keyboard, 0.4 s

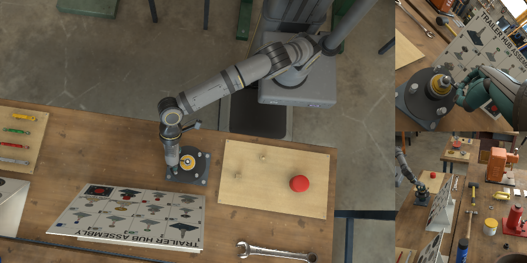R -59 1052 153, 6 100 -1, -15 0 -99, 0, tips 15 33 90, 16 44 92, 6 38 52. Base. Camera 1172, 1 97 23, 100 -1 0

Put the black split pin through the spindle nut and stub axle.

> d6 s1
